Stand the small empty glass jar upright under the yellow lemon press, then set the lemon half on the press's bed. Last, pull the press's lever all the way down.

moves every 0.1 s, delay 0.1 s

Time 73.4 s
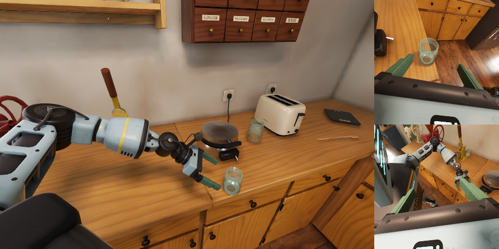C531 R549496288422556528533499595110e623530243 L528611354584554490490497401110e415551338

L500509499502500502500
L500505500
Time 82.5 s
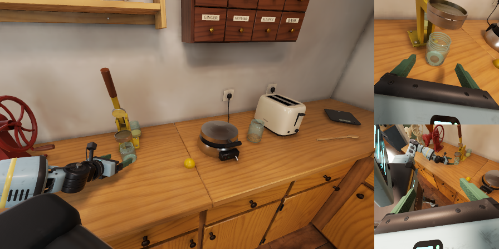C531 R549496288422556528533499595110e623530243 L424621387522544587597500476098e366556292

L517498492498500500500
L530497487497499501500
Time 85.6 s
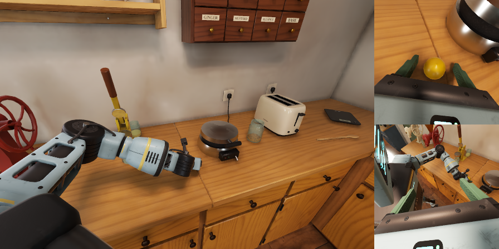C531 R549496288422556528533499594110e623530243 L504632395513564575598500482086e428564340

L500500500500500500460
L500500500500500500460
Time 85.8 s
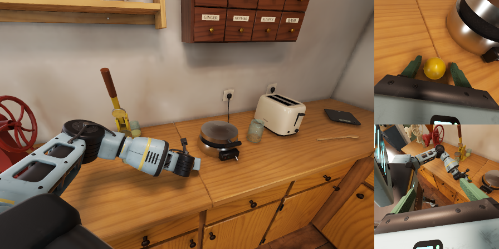C531 R549496288422556528533499595110e623530243 L504632395513564575598500482065e428564340

L500500500500500500460
L500500500500500500490
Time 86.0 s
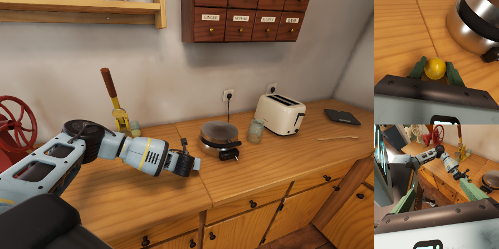C531 R549496288422556528533499594110e623530243 L504632395513564575598500482050e428564340

L500500500500500500490
L500500500500500500490
L500500500500500500490
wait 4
L496487500500498500500
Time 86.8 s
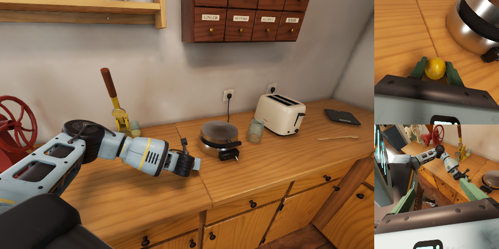C531 R549496288422556528533499594110e623530243 L504633396513564575598500482049e428564340

L491474499500496500500
L482464499500494500500
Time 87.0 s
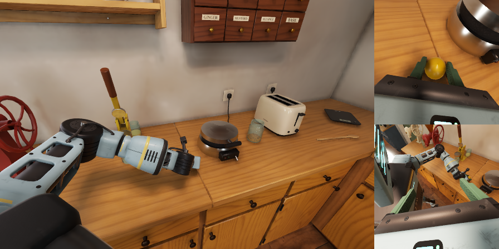C531 R549496288422556528533499594110e623530243 L502629395512564576599500484049e427563340

L473461499500490500500
L465461499500487500500
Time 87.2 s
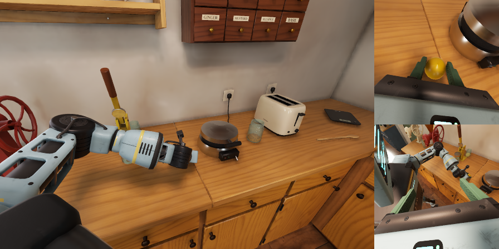C531 R549496288422556528533499595110e623530243 L496618395506564576600500492049e421557339

L458463498500484500500
L454465497500483500500e474482491
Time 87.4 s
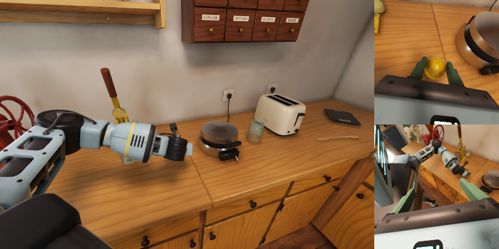C531 R549496288422556528533499595110e623530243 L489612394500564577600500500049e419556339

L452467497500483501500
L450470497500483501500
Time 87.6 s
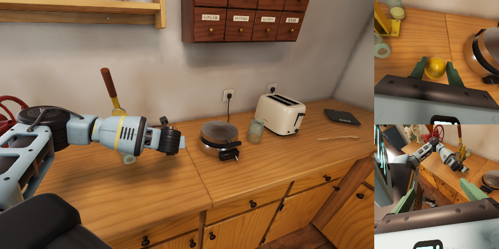C531 R549496288422556528533499595110e623530243 L477603394488564576599500516049e410550336

L448475496500483501500
L445478496500483500500
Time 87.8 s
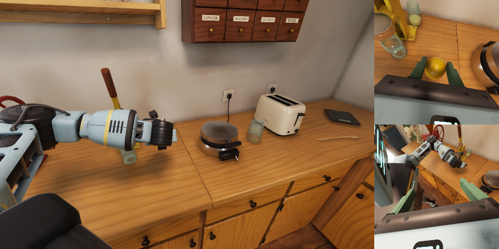C531 R549496288422556528533499595110e623530243 L468599393481564574597500525049e407549334

L445482496500484500500
L445485495500485501500
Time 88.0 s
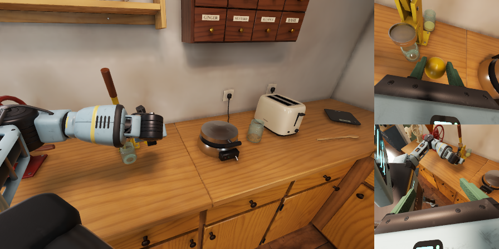C531 R549496288422556528533499595110e623530243 L456594392472565571593500537049e400548331

L450488495500486501500
L462492497500490500500
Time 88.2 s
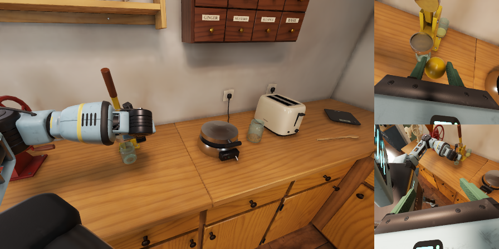C531 R549496288422556528533499595110e623530243 L444591391464565567588500547049e394548327

L476495498501494500500
L489497499501497500500
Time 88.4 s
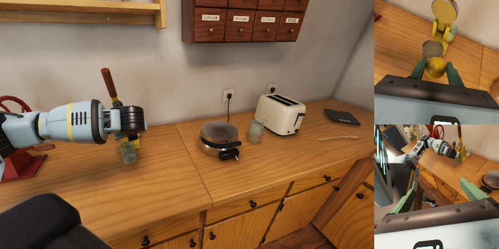C531 R549496288422556528533499595110e623530243 L437590390460565565585500553049e389549323

L497499500
hold
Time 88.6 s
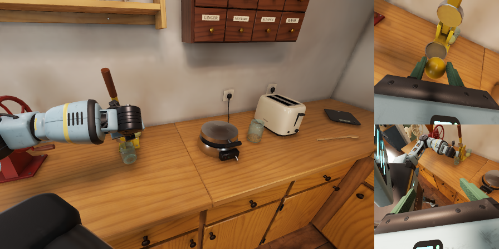C531 R549496288422556528533499594110e623530243 L435589390459564565584499554049e388549322

hold
L494501508
L488502517e498497498
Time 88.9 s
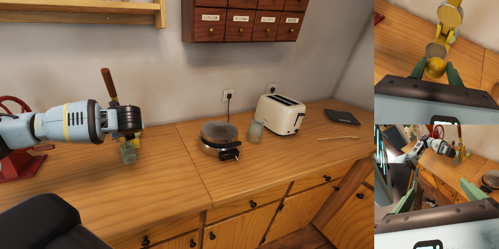C531 R549496288422556528533499594110e623530243 L435589390459564565584499554049e388549322

L484502523
L483502524500500500500
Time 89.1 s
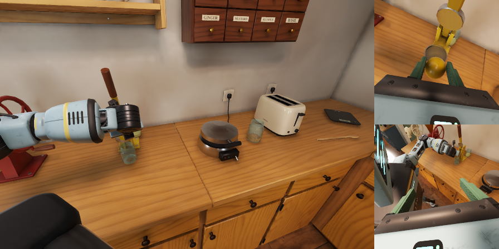C531 R549496288422556528533499594110e623530243 L431590395459564565584499554049e387548321

L486505519
L490506513
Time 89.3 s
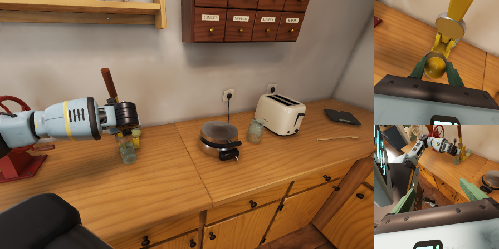C531 R549496288422556528533499594110e623530243 L428590399459564564584500554049e387549321

L495508507
L498509503
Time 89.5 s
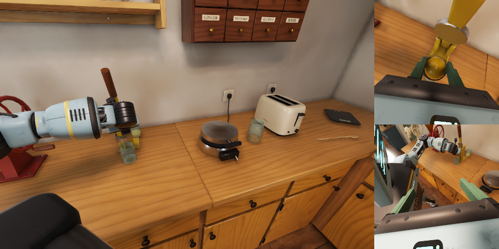C531 R549496288422556528533499594110e623530243 L426591402459564564584500554049e387549321

L500508500
L500506500
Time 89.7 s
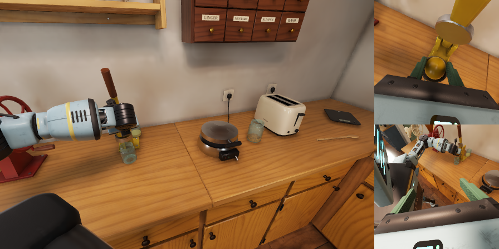C531 R549496288422556528533499594110e623530243 L426594403459564565584500554049e387550321

hold
hold
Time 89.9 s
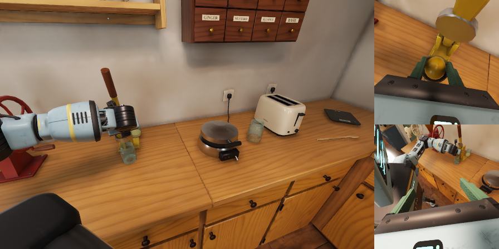C531 R549496288422556528533499594110e623530243 L426595403459564565584500554049e387550321

hold
L500500500500500500531
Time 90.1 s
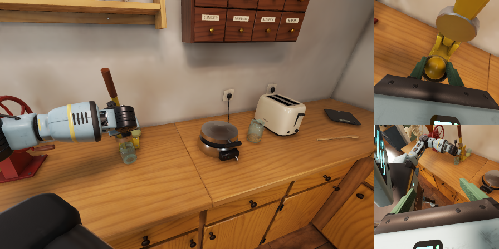C531 R549496288422556528533499594110e623530243 L426595403459564565584500554049e387550321

hold
hold
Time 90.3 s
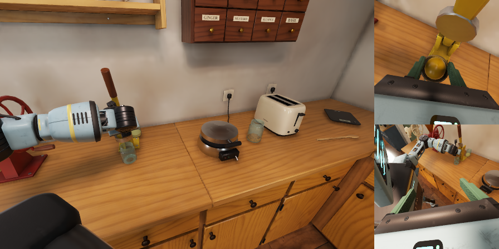C531 R549496288422556528533499594110e623530243 L426595403459564565584500554070e387550321

hold
hold
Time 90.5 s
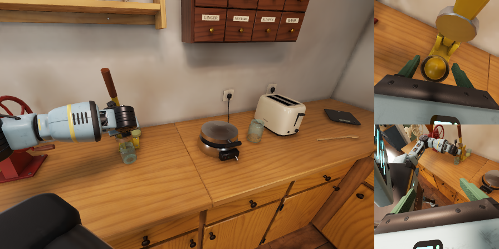C531 R549496288422556528533499594110e623530243 L426595403459564565584500554080e387550321

hold
L502497496
L506491491
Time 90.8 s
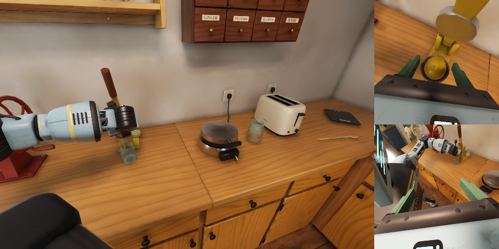C531 R549496288422556528533499594110e623530243 L426595402459564565584500554080e387550321

L512485483
L517483474
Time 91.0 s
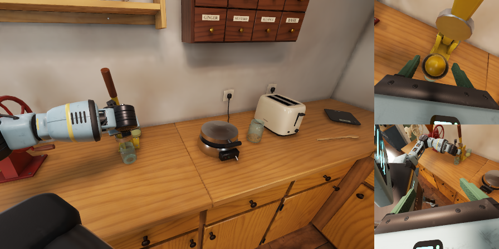C531 R549496288422556528533499594110e623530243 L427593400459564565584500554080e387550321

L518485472
L515488476
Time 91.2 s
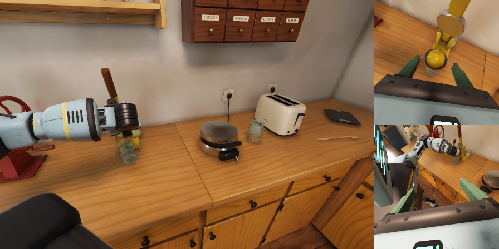C531 R549496288422556528533499595110e623530243 L431589394459564565584499554080e387549321

L510493484
L504497493
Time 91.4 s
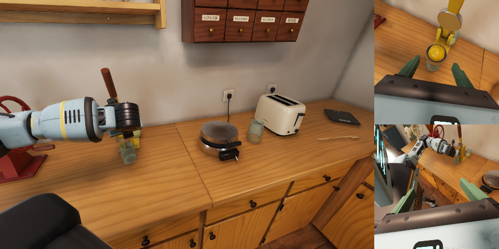C531 R549496288422556528533499595110e623530243 L435586389459564565584499554080e387548321

hold
hold
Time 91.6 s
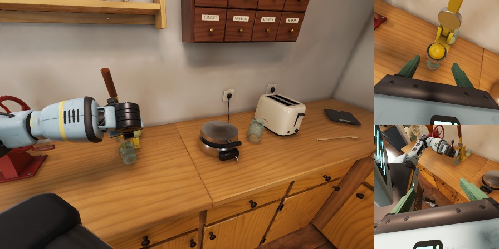C531 R549496288422556528533499595110e623530243 L435586388459564565584500554080e387548321

L499497499499498497500
L499493496498497493500
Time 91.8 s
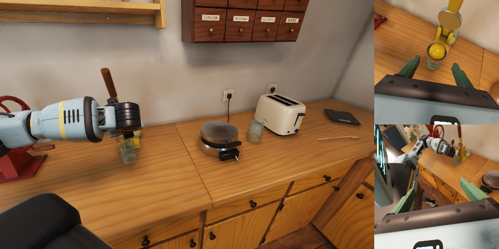C531 R549496288422556528533499594110e623530243 L435586388459565564583498555080e387548321

L498488494498495489500
L497485492498494486500
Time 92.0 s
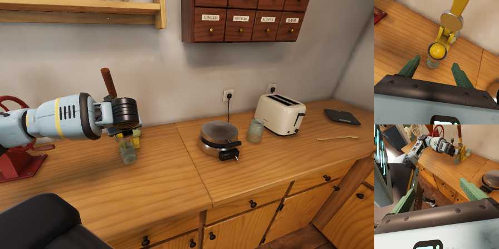C531 R549496288422556528533499594110e623530243 L435583386463570561581492558080e385548320

L496484491497493485500
L497483491497493484500
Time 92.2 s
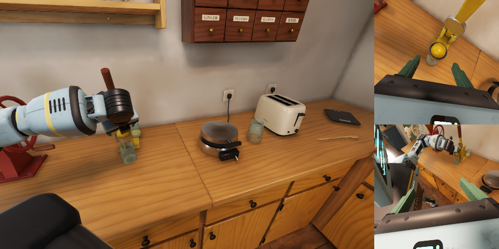C531 R549496288422556528533499595110e623530243 L434580385467573559578486561080e384547318

L497483492497493484500
L496482493497493484500
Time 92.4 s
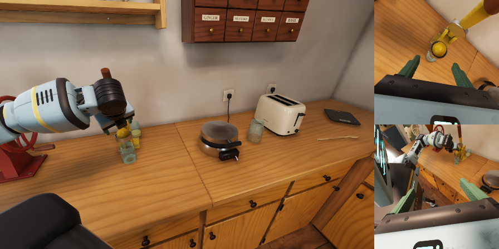C531 R549496288422556528533499595110e623530243 L433576382475580555571476567080e381547315

L496482494497493484500
L497482494497493484500
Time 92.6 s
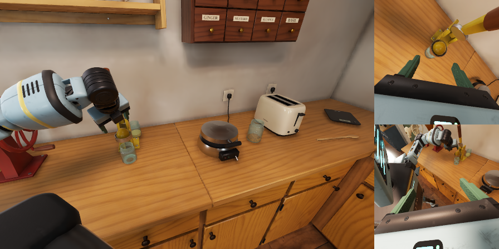C531 R549496288422556528533499595110e623530243 L432571381482584552564469571080e379547313

L496483494497493484500
L496483495497493484500
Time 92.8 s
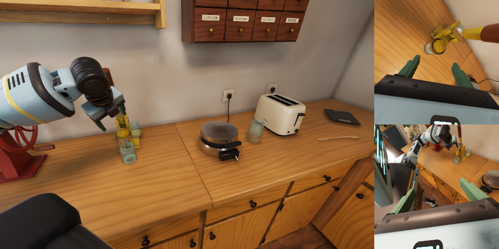C531 R549496288422556528533499595110e623530243 L432568380490586549556464575080e378547311

L496482496497493484500
L496481497497493484500
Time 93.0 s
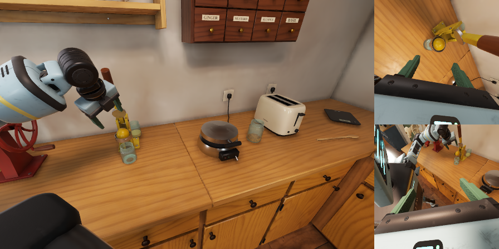C531 R549496288422556528533499595110e623530243 L431564379499588547547459578080e376547309

L495481498497493484500
L495481500497493484487
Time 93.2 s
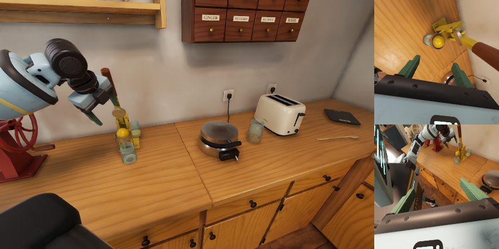C531 R549496288422556528533499594110e623530243 L430560378505589546539456581080e376547308

L495480501497493484500
L494480503497493484500
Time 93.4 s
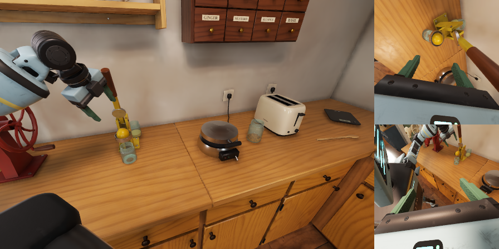C531 R549496288422556528533499594110e623530243 L429556378514589544529454584073e375547307

L492480506497493484500
L491479509497493484500
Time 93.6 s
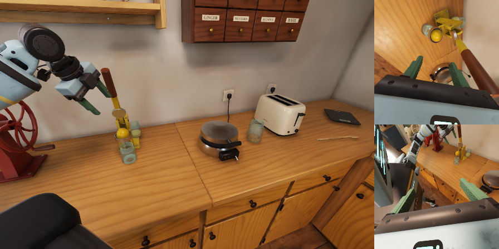C531 R549496288422556528533499594110e623530243 L427551379523587543519453586067e374547306

L490479513497494484500
L490478516497493484500
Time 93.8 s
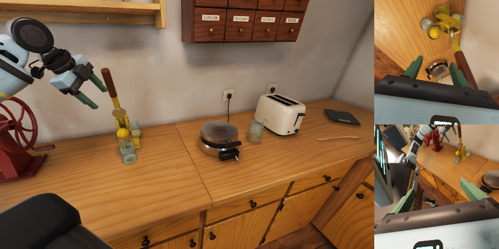C531 R549496288422556528533499594110e623530243 L424545382534584542506453588067e374546307

L490478519497493484500
L492479520497493485500
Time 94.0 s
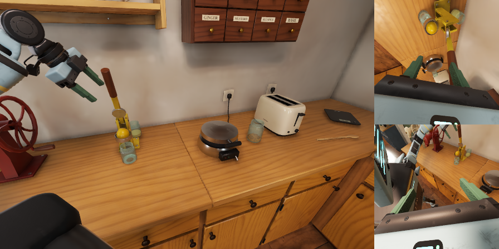C531 R549496288422556528533499594110e623530243 L423542385540582542498455589067e375545307

L500486521498493486500e505492507
L511494522498494487500e505493506
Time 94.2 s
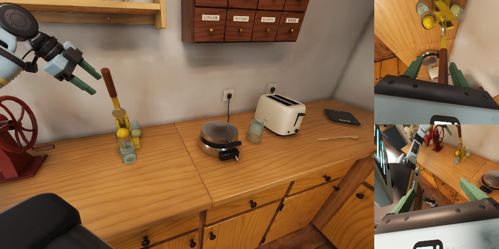C531 R549496288422556528533499594110e623530243 L422537391548577543486459590067e377543310

L520503519499496490500
L526510515499497493500
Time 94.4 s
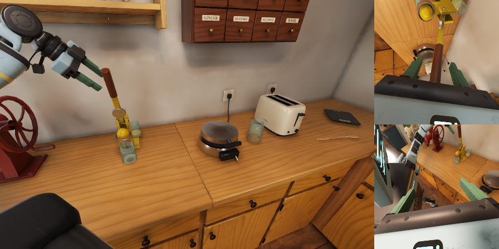C531 R549496288422556528533499594110e623530243 L424537394552574543481461590067e378542311

L523509510500498496500
L516508507500499498500
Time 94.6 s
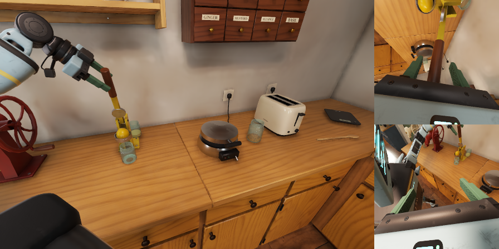C531 R549496288422556528533499594110e623530243 L430539397555572544478462590067e379542312

L508504503
L503502501
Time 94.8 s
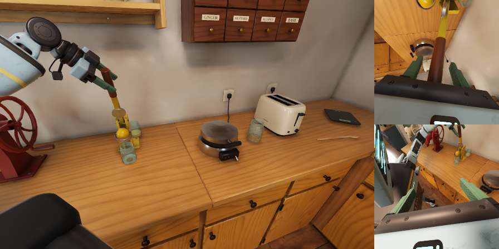C531 R549496288422556528533499594110e623530243 L433540398555571544477463590067e380542313

hold
L500500500500500500460
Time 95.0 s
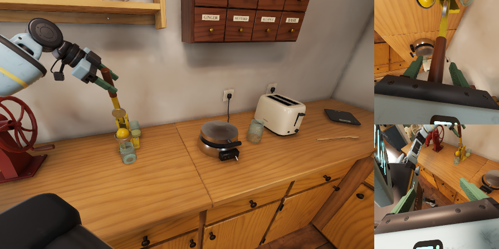C531 R549496288422556528533499594110e623530243 L433540398555571544477462590067e380542313

L500500500500500500460
L500500500500500500461
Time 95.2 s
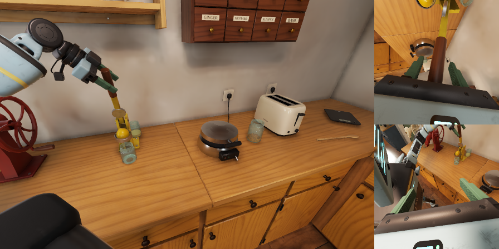C531 R549496288422556528533499594110e623530243 L433540398555571544477462590048e380542313

hold
hold
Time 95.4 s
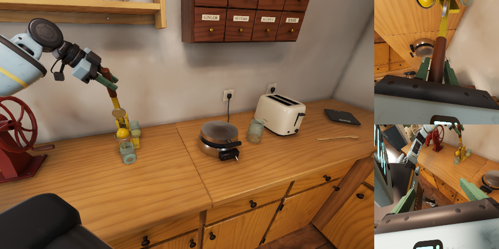C531 R549496288422556528533499594110e623530243 L433540398555571544477463590025e380542313

hold
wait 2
L502504492504505502500
